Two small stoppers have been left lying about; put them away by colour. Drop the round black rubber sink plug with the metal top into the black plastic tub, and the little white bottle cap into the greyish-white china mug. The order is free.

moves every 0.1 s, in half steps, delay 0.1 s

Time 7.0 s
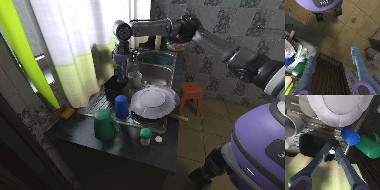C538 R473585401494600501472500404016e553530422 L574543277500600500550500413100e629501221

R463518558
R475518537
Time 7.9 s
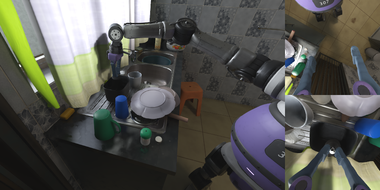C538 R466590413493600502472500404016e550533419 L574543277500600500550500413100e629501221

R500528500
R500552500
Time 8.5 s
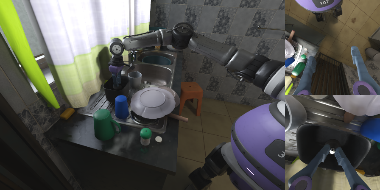C538 R466610413493600502472500404016e548539419 L574543277500600500550500413100e629501221

R500550500e492506490
R500532500
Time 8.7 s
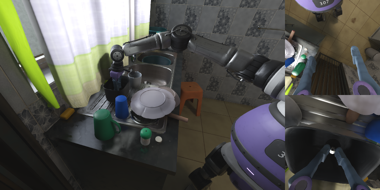C538 R466616413493600502472500404016e547540418 L574543277500600500550500413100e629501221

R500520500500500500525
R500508500
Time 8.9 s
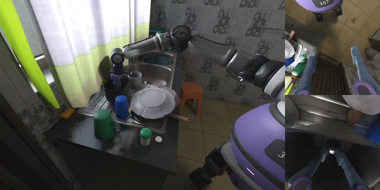C538 R466619413493600502472500404019e546541418 L574543277500600500550500413100e629501221

hold
hold
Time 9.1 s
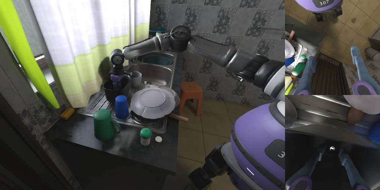C538 R466619413493600502472500404041e546541418 L574543277500600500550500413100e629501221

hold
hold
R500484500
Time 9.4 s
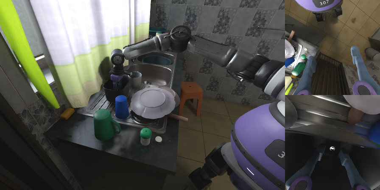C538 R466619413493600502472500404041e546541418 L574543277500600500550500413100e629501221

R500462500
R499432498
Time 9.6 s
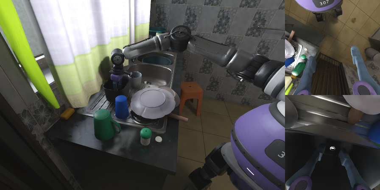C538 R466616413493600502472500404041e547539419 L574543277500600500550500413100e629501221

R502410495
R514406480
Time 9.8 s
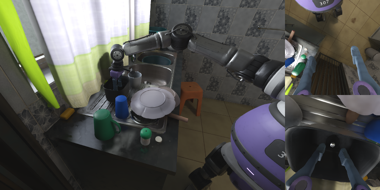C538 R466608412493600502472500404041e549536419 L574543277500600500550500413100e629501221

R529414462
R544434444499500498500
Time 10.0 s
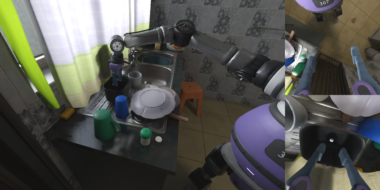C538 R468597409493600502472500404041e552532421 L574543277500600500550500413100e629501221

R553454428499500496500e524468515
R558472420e521474512
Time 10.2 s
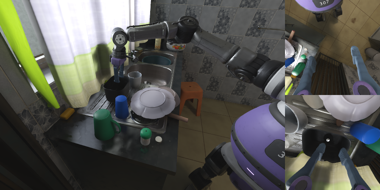C538 R473590402493600502472500404041e555528424 L574543277500600500550500413100e629501221

R562482414499500496500
R562490414
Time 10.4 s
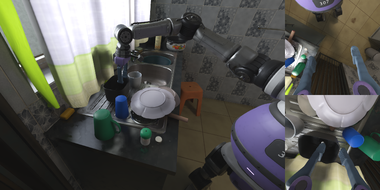C538 R480588393494600502472500404041e557526425 L574543277500600500550500413100e629501221

R562494412499500496500
R564498411
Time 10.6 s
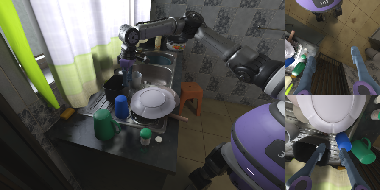C538 R487586384495600502472500404041e558524425 L574543277500600500550500413100e629501221

R564500411499500496500
R562504414
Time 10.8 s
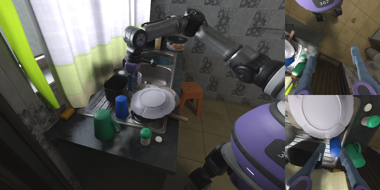C538 R494586374495600502472500404041e558522423 L574543277500600500550500413100e629501221

R562508414499500496500
R562516414498500494500
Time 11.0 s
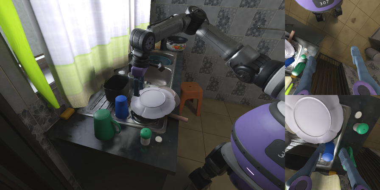C538 R501587364496600502472501404041e557519420 L574543277500600500550500413100e629501221

R561522414
R557534418497500497500
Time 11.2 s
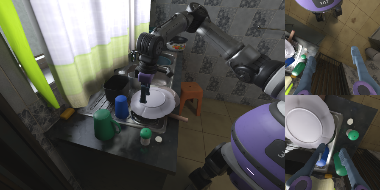C538 R508588355498600502472501404041e555516416 L574543277500600500550500413100e629501221

R555548423
R546568434497500497500
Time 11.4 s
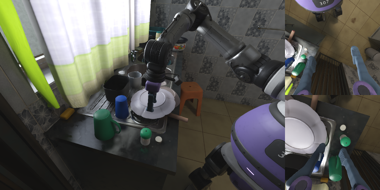C538 R515593346498600501472501404041e553514410 L574543277500600500550500413100e629501221

R535582449
R523584468
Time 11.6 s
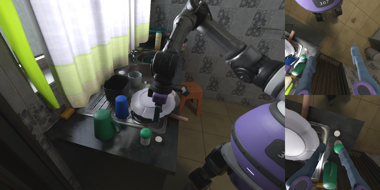C538 R519601339499600501472501404041e549514404 L574543277500600500550500413100e629501221

R509576484
R504556494
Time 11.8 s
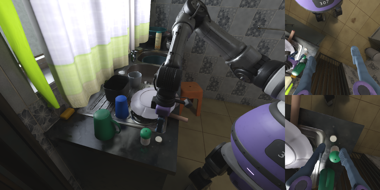C538 R521610336500600501472501404041e546516401 L574543277500600500550500413100e629501221

R500534500
R500516500
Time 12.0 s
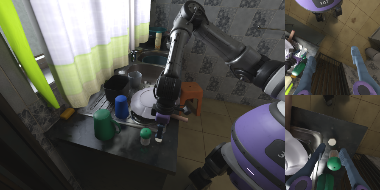C538 R522615336500600500472500404041e545518399 L574543277500600500550500413100e629501221

hold
hold
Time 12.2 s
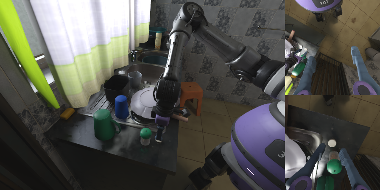C538 R522616336500600500472500404041e545518399 L574543277500600500550500413100e629501221

hold
R498518501
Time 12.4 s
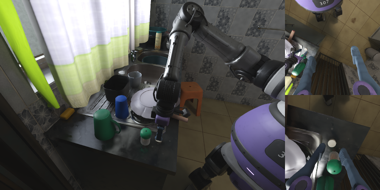C538 R522616336500600500472500404041e545518399 L574543277500600500550500413100e629501221

R498536501
R500546500
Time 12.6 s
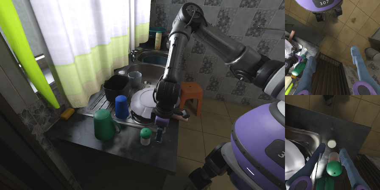C538 R522620336500600500472500404041e544520398 L574543277500600500550500413100e629501221

R500548500
R500538500
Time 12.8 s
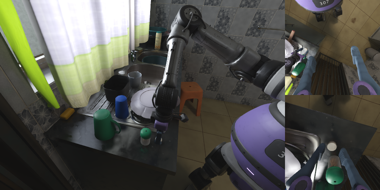C538 R522626336500600500472500404041e542522396 L574543277500600500550500413100e629501221

R498522501500500500500
R498510501
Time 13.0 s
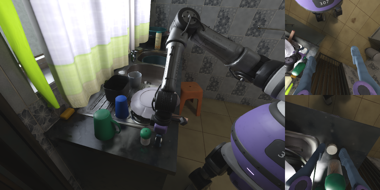C538 R521629336500600500472500404041e541523395 L574543277500600500550500413100e629501221

R500502500
hold
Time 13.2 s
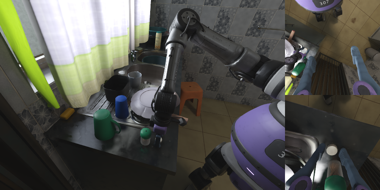C538 R521629336500600500472500404041e541523395 L574543277500600500550500413100e629501221

R500500500500500500483
hold
hold
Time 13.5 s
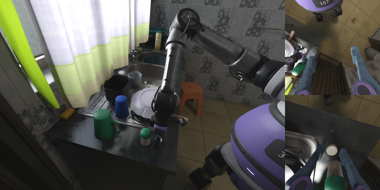C538 R521629336500600500472500404031e541523395 L574543277500600500550500413100e629501221

hold
hold
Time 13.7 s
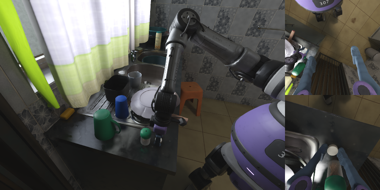C538 R521629336500600500472500404029e541523395 L574543277500600500550500413100e629501221

hold
R500500500500500500494
hold
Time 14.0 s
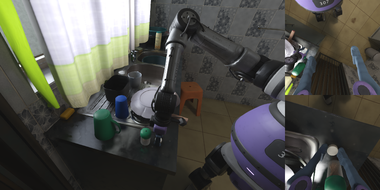C538 R521629336500600500472500404029e541523395 L574543277500600500550500413100e629501221

hold
R500484500
R500462500
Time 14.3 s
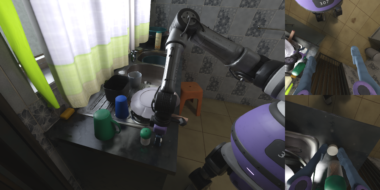C538 R521629336500600500472500404029e542522395 L574543277500600500550500413100e629501221

R500434500
R501412502e527472535
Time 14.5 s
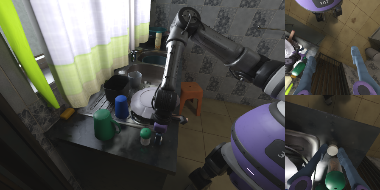C538 R521623336500600500472500404029e544520398 L574543277500600500550500413100e629501221

R498402511e532476542
R494404524
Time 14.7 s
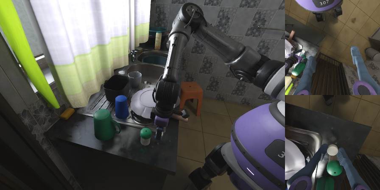C538 R521612336499600500472500404029e548517403 L574543277500600500550500413100e629501221

R486412543
R481424564
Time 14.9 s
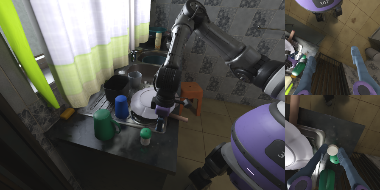C538 R520601340499600500472499404029e552515410 L574543277500600500550500413100e629501221

R478444580
R473458590
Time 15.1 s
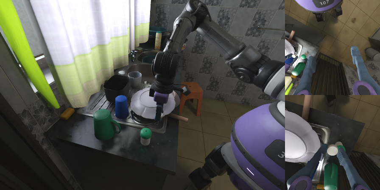C538 R518593348500600499472499404029e556517418 L574543277500600500550500413100e629501221

R471470597
R470480600
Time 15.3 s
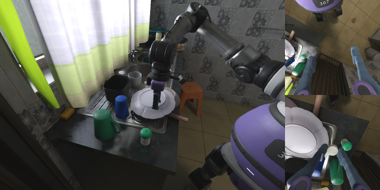C538 R515589358500600499472499404029e561521426 L574543277500600500550500413100e629501221

R470488600
R469494603e525564551
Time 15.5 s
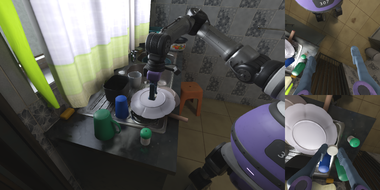C538 R512587369500600499472499404029e564527432 L574543277500600500550500413100e629501221

R469498603
R470500604
